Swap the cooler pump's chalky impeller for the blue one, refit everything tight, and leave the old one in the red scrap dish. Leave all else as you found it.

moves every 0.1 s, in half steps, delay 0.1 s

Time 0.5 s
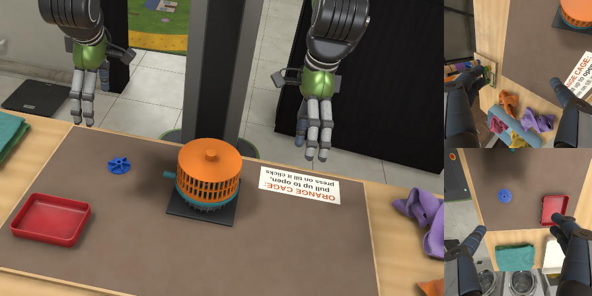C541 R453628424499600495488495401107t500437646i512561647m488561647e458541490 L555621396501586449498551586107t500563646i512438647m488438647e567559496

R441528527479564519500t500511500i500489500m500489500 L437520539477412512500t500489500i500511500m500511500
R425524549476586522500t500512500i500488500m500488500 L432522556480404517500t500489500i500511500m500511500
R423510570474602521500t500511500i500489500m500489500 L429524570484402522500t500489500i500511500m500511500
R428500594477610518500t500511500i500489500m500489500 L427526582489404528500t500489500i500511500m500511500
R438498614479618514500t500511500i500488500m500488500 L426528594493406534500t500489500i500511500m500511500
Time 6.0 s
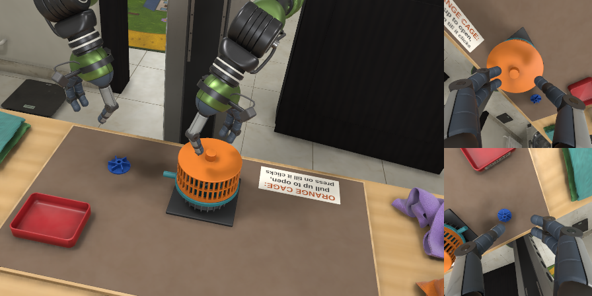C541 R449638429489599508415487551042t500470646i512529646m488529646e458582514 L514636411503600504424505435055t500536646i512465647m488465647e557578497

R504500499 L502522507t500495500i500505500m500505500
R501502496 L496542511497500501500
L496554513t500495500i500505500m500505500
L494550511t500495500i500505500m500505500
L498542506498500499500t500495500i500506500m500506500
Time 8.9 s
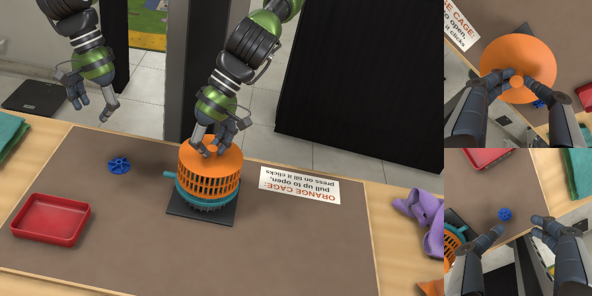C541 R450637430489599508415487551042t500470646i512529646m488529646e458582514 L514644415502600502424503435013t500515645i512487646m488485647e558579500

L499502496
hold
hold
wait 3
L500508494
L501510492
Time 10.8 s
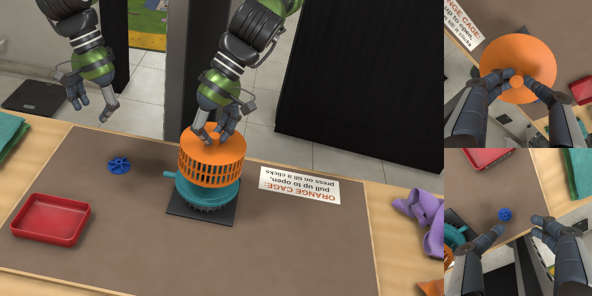C541 R450637430489599508415487551042t500470646i512529646m488529646e458582514 L515633413502600502424503435013t500515645i512487646m488485647e558579500

L615488449
L628506442
L630522443
L618548448
L603578455t500471484i500523489
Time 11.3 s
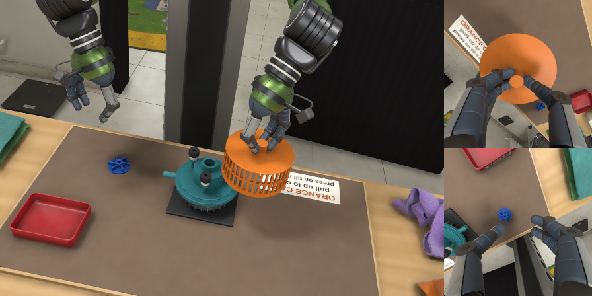C541 R450637430489599508415486551042t500470646i512529646m488529646e458582514 L540630403502600502424503435013t500515645i512486646m488485647e563578494

L584604462
L569618468
L548618475
L529608482
L514582490
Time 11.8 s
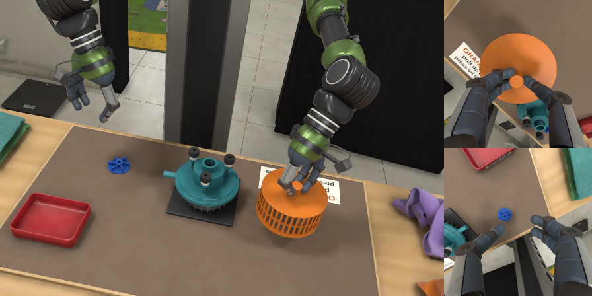C541 R450637430489599508415486551042t500470646i512529646m488529646e458582515 L558651396502600503424503435013t500515645i512487646m488485647e568574484

L505556491
L500534494
L500520494
L500512494
hold
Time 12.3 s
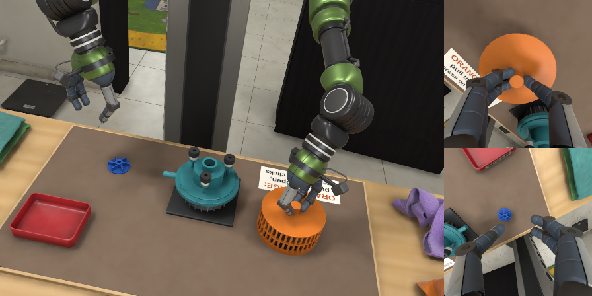C541 R450637430489599508415486551042t500470646i512529646m488529646e458582515 L560661395502600502424503435013t500516645i512487646m488485646e569571479

hold
hold
hold
R512506495t500499500i500501500m500501500 L502512494t500485494i500512495m500513495
R527508494500502500500 Lt500500501i500501500m500501500
R556510489500504500500 Lt500501500i500499500m500499500
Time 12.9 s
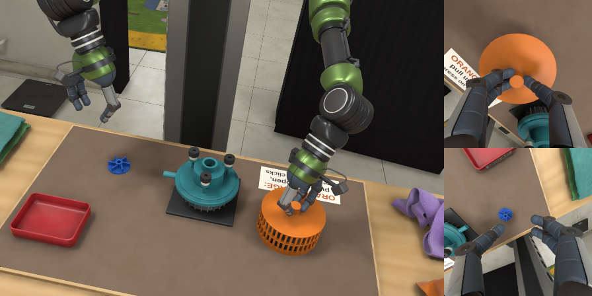C541 R451637430489599508415486551043t500469646i512529646m488529646e458582514 L560661395503600502424503435013t500516645i512486646m488484647e569571479

R583514485500508500500i500501500m500501500 L501510496t500503500i500498500m500498500
R611518481498510499500 L501502496t500503500i500497500m500497500
R629520478499510497500 L501488496500502500500t500508500i500491500m500492500
R640520478499512497500 L503466497500504500500t500513500i500485500m500488500
R642520476499512497500 L510452503502514501500t500509500i500489500m500491500
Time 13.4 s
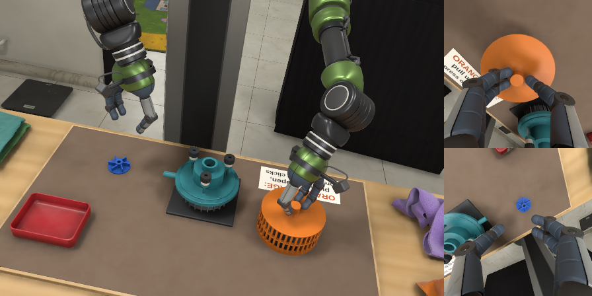C541 R473640426489599508419487556044t500469646i512530646m488530646e457582514 L560659395503600502424503435026t500522645i512480647m488479647e569572480

R644520477497512497500 L530450518503542497500i500494500
R644520477497512497500 L554454534504572495500
R644520477497512497500 L572462551504596493500
R642520476499512497500 L577464554504608493500
R629518478499510497500 L574470551502604492500
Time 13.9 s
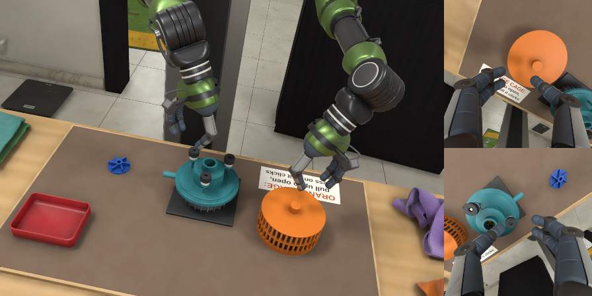C541 R505643422491599508424488564044t500469646i512530646m488530646e461582504 L570648402507600501403507476041t500530645i512472647m488472647e572574485

R611516481499510497500 L564476544502590492500
R578512485 L546484532502566494500
R550510489 L529490520501544496500
R523508493498502499500 L514498509
R512506495 L506502502503510499500
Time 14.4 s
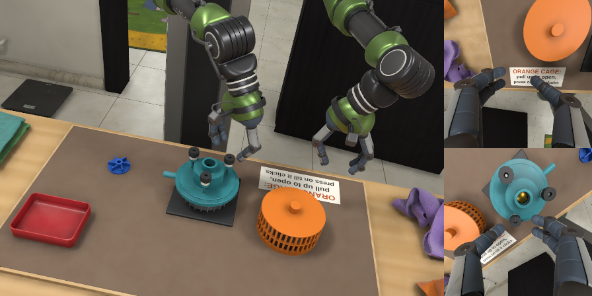C541 R525646419492599508428489568044t500469646i512530646m488530646e469580494 L581642411511599496406511531041t500530645i512472647m488471647e575575487

L501504496
hold
hold
R499506496
hold
hold
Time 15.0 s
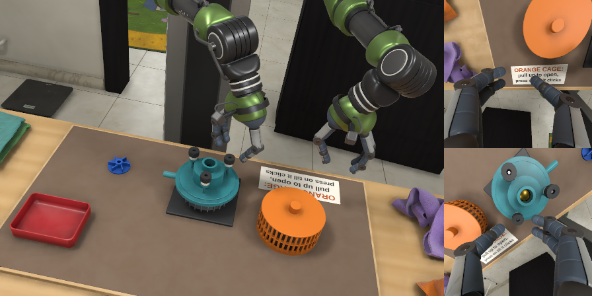C541 R525646419492599507428489569044t500469646i512530646m488530646e470580494 L582642411511599496406512533041t500530645i512472647m488471647e575575487

hold
hold
hold
R500506494
R499510491 L498506493
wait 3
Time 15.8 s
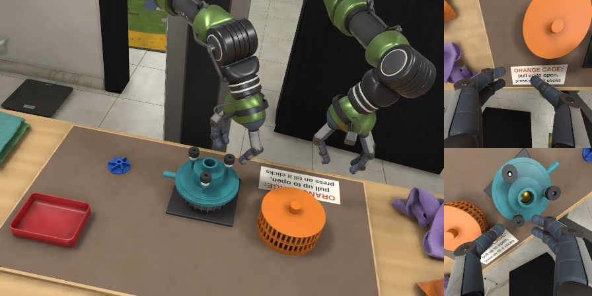C541 R525646418492599507428489569044t500469646i512530646m488530646e470580493 L582642411511599496406512533041t500530645i512472647m488471647e575574487

R499524497t500502500i500499500m500499500 L499506496496510492500
R497542497501500498500t500510500i500490500m500490500 L499506497493524483500
R497544497t500512500i500488500m500488500 L498506499486548472500
R497534495t500512500i500488500m500488500 L498504499481572469500
R499520496t500512500i500488500m500488500 L498506499478596472500
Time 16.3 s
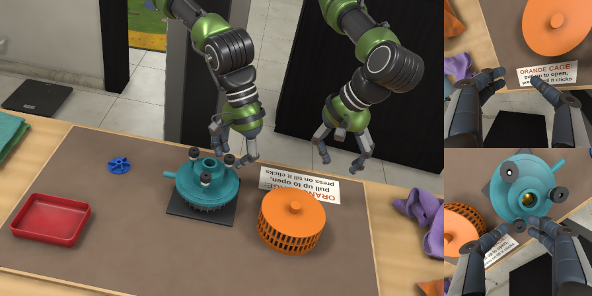C541 R525652418493599507428490569027t500478646i512522647m488522647e470579493 L582642411521597487417524550041t500530645i512472647m488471647e573576489

Rt500503499i500498499m500498499 L501506498478612478500
Rt500509496i500494497m500493497 L503506499483620488500
Rt500516492i500490495m500487494 L504506499489624494500
Rt500515493 L505506497499624497500
Ri500492498m500488496 L504504493505624497500
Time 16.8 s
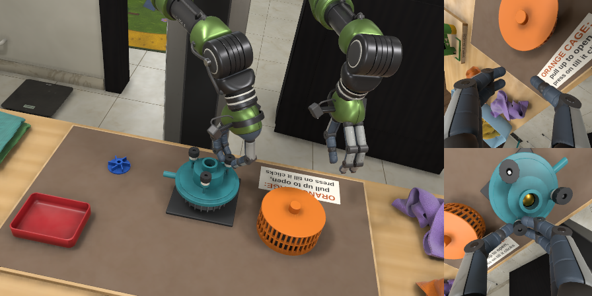C541 R525653418493599507428490569012t500486644i512513645m488517646e470579492 L582642411506591458487542590041t500530645i512472647m488471647e570579499

Rt500513495 L502504492509624497500
R501504498500494500500 L502504492512626495500
R501504498500466500500i500492497 L502506494514626490500
R500504500502434501500 L501506492516624484500
R500506500502402501500 L498504493513624479500
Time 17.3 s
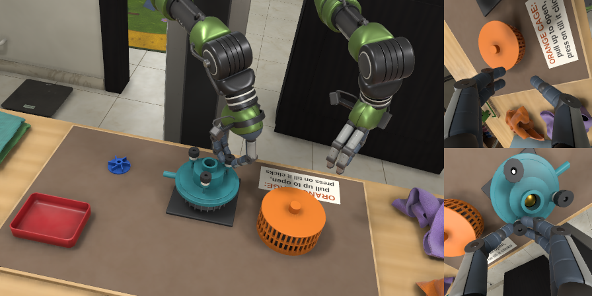C541 R525653418492599506421490560012t500486644i512513645m488516646e470579492 L582642411475594476569534563041t500530645i512472647m488471647e572578494

R500506500500380500500t500515493i500491496m500487495 L497504491509624478500
R500506500500370500500t500518492i500489496m500486495 L497504495505624478500
R498504499501366498500t500520490i500488495m500484494 L497504495502624482500
R496504499501366498500 L497504495497624484500
R496506499502366501500m500485494 L498504493495622488500
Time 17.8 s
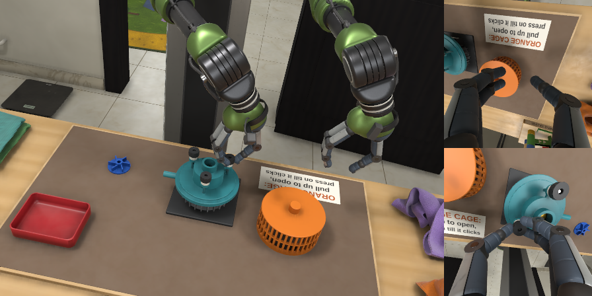C541 R525653419489599497405489472011t500485644i512512645m488515646e473577485 L582642411481598504596519478041t500530645i512472647m488471647e570577493

R495506496502366501500 L497506495495612490500
R495506496502366501500 L497506495494598494500
R494506494502366501500 L499506496495574496500
R494506492501366503500 L499504496496548499500
R495506490499366502500 L499506496498526499500
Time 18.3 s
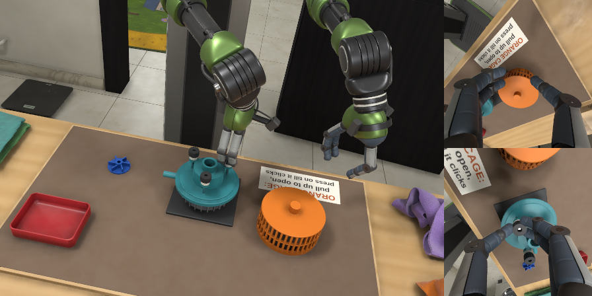C541 R525653420498599489475489404011t500485644i512512645m488515646e479572475 L582642410493599510554512417041t500530645i512472647m488471647e569579500

R495506490499366502500 L497506495500510500500
R495506488499366502500
R496506486499366502500
R496506486499366502500
R498504487499366502500
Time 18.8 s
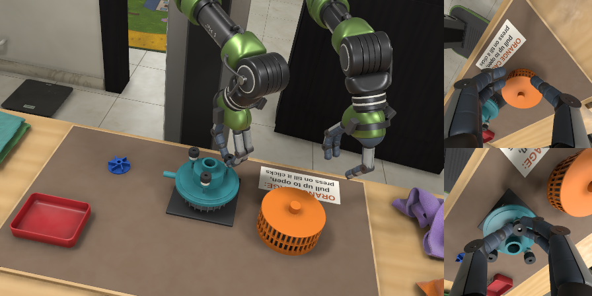C541 R524653420509599493570489430011t500486644i512512645m488515646e485569473 L582642410494599510548512413041t500530645i512472647m488471647e569580501

R499504485497366501500
R500504485497366501500
R502504486497366501500 L499504496
R502504486496366501500
R504504487496366501500
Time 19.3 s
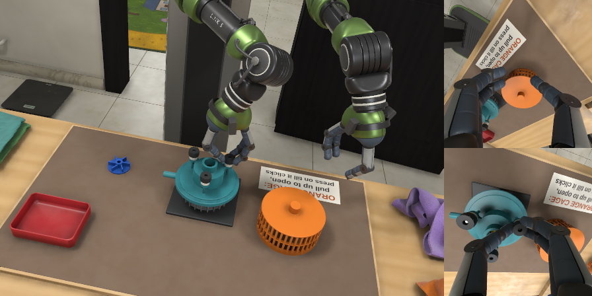C541 R524653419511599504596489525011t500486644i512512645m488515646e483573480 L582642410494599510548512413041t500530645i512472647m488471647e569580501

R506504489496366501500
R506504489498366499500
R507504492498374499500
R505502491496412499500
R504502493496456499500
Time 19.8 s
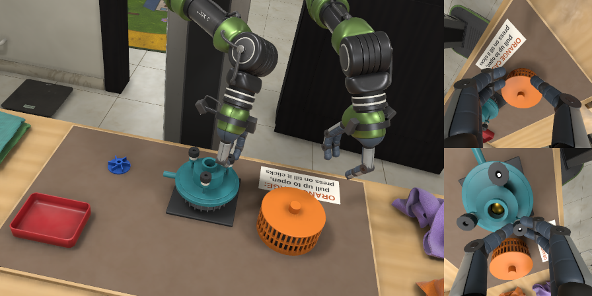C541 R524653418503599511531488594011t500486644i512512645m488515646e476578489 L582642410494599510548512413041t500530645i512472647m488471647e569580501

Rt500516493i500489495m500486495
R504504495t500517492i500488494m500485494
Rt500518492i500487494m500484494
Rt500514494i500490496m500488495
Rt500505498i500497499m500496499
Rt500499500i500501500m500501500
R504504495500502500500t500498500i500502500m500502500
R504504495500506500500t500497500i500503500m500503500
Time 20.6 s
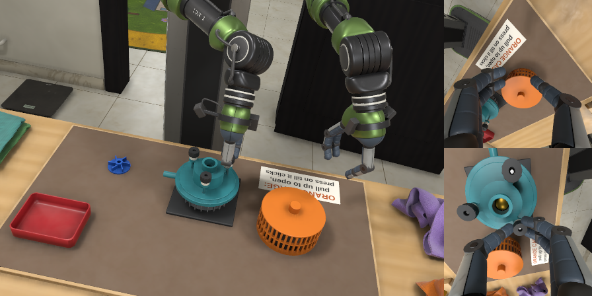C541 R524653418502599510520490597014t500485644i512514645m488517646e474578491 L582642410494599510548512413041t500530645i512472647m488471647e569580501

R501500496500520500500t500496500i500504500m500504500
R501496496503540499500t500494501i500507501m500506500
R501492496503574499500t500494501i500508501m500504500
R499492497505606497500i500507501
R498496499505628497500i500503501
